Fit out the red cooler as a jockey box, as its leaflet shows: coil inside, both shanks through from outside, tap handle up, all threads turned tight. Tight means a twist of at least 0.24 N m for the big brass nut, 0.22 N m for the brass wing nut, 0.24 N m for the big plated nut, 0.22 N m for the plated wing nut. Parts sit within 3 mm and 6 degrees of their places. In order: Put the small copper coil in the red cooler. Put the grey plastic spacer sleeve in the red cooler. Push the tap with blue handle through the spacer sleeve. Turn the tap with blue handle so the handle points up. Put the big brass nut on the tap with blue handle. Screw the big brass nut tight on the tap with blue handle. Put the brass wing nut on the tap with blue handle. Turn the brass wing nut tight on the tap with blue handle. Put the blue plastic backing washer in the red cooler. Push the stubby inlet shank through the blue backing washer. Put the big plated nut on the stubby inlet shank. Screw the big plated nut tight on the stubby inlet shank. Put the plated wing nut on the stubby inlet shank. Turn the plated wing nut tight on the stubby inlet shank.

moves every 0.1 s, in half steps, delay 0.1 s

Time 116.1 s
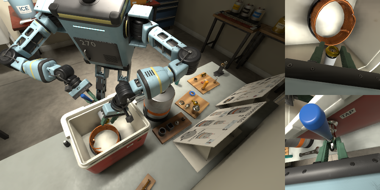C549 R445661367565566462426542448021e335625408 L465659337459590486424457451045e555592379

R498502499453504570500e585472439 L504500498548496429500
R497500498453504570500 L504498501547496428500
R500498497455502566500 L503496502544496431500
R498496499461502556500 L500496503539498442500
R498496499475502536500 L499496502526498462500
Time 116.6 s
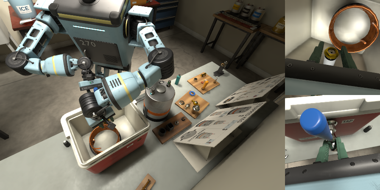C549 R444662367519570431420471448021e358619394 L466659337516595525421528445045e520586362

R500498500495500506500 L502500501504500491475
R500500500519500472500e453504512 L500502500480502527500
R500502500538498446500 L498502499462504554500
R502504501547496430500 L497502500454504568500e653492542
R502504504551498426500 L494502501452504574500
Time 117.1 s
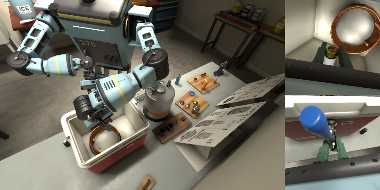C549 R444661367519570431421470447021e355619395 L466659337518595525422530446032e523586363

R502504504552498424500e409528562 L494502501453504577500
R503502502546498435500 L496502502459504564500
R503502500528500459500 L499504502474504541500
R503504500507502490500 L499504502496502509517
R503504500484504525500 L502504501519500472500
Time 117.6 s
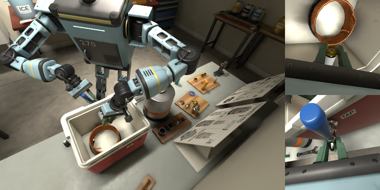C549 R444661367566566463427544448021e334624408 L465658337456589484425455452028e556592379

R501504498466504552500 L503504500536498445500e403462435
R500500497455504566500 L503500500546496432500
R497500498452504571500 L503498500549496427500
R498498499453502567500e601472448 L503498502547496430500
R498496499458502559500 L502496501539496437500
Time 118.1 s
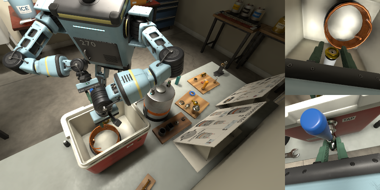C549 R444662367531573439417490445021e351621397 L466659337501599515418509444045e530586365

R498496499472502541500 L500496503528498456500
R498498499485502524500 L499498502516498475500
hold
hold
R498498499501500496500 L500500500498502503475
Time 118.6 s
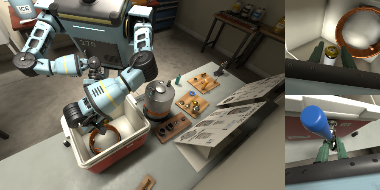C549 R444661367507564424427451453021e366618391 L466659337533587537429548449045e507588361

R500500500516500475500 L500502500484502525500e558482506
R500502500533498450500 L498504499467502548500
R502506501543498435500e396524542 L498504499458504563500
R503506502549498427500 L497504498453506572500
R503506502553498425500 L495504496451504576500
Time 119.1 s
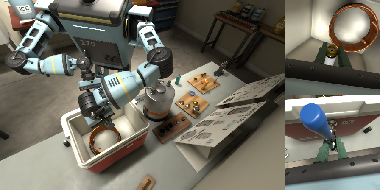C549 R444661367530573438418486444021e352620397 L465659337505599516418514444028e527585364

R503504502551498428500e418524559 L496502499453504572490
R502504501536500449500 L497500500467504550500
R502504501516500475500 L499502502485502524517
R502504501493502512500 L500502500510500487500e476486482
R502504501472504544500 L501504498531498456500
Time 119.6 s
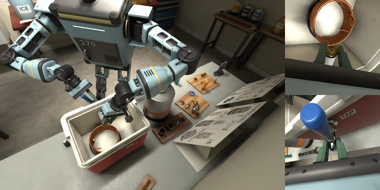C549 R444661367567565463428545448020e334625408 L465658336456588484425454452032e556592379

R498502499458504563500 L501500498543498435500
R498502499453504570500 L503500502549496427500
R498500499453504570500e602470444 L503496502548496429500
R498498499455502566500 L503496502546496432500
R500496497466502549500 L500496500534496448500
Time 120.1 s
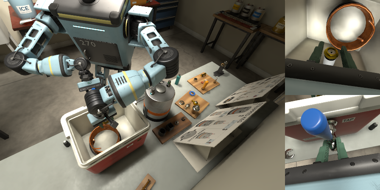C549 R444662367525572436418481447020e354620396 L466659337508598520419518445045e525585364

R498496499480502527500 L499498502520498470475
R498498499504500495500 L500500500496500502500
R500500500525498464500e437510518 L500504500474502535500e586478512
R500506500540498440500 L500506500461504558500
R502508501548498429500 L497506500455506571500
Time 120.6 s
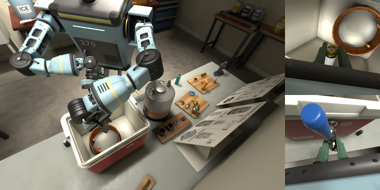C549 R444661367517570430422467448021e359618393 L465659337520594527423532446028e517585362

R503508502553498425500e397530561 L494506501451506576500
R503506502553498425500e412524561 L494506501451504576500
R502504501542498441500 L496504502464504558500
R501504498524500465500 L498504503479502534517
R503504500499502502500 L499504502502502497500
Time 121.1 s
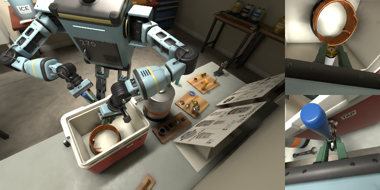C549 R444661367564567462426541447020e335624408 L465658336460590486424459450028e554590378

R501504498475504536500 L501504498526498462500
R498502499460504560500 L501500498540496440500e390460430
R498502499453504570500e587472437 L503500500548496429500
R500500497453504570500 L503498500548496429500
R500500497455504566500 L503496502547496430500
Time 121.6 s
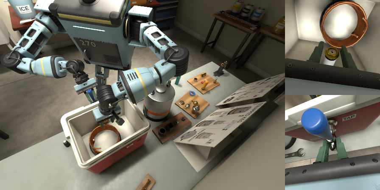C549 R444661367538573444417501444020e347622399 L465659337492599508417498444045e536585367

R498498499464502555500 L503496502538498443500
R498496499475502536500 L499496502523500462500
R498498499495500506500 L499500502504500491475
R500500500519498472500e452504514 L500504500481502526500e564482508
R500504500536498445500 L498504499463502552500
